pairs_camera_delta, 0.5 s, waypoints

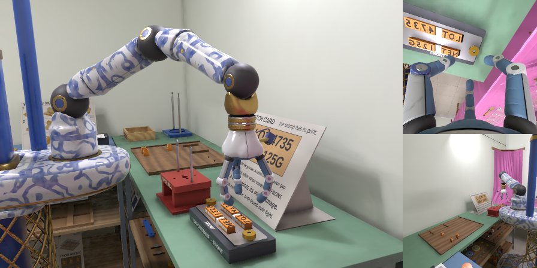R 93 135 765, 4 98 18, 14 17 -97, 63, tips 0 -40 147, 34 19 147, -34 20 147. Base. Camera 422, -3 -98 -18

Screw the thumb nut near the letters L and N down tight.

position x=-5 y=-20 z=-1 rotation rx=+0.2 ry=-0.1 rz=+0.4 grip=+11 thumb thumb_x=+0 thumb_y=-5 thumb_z=+0 index index_x=+5 index_y=+3 index_z=+0 middle middle_x=-4 middle_y=+3 middle_z=+0 | base forward=+0 left=+0 turn_left=+0.0
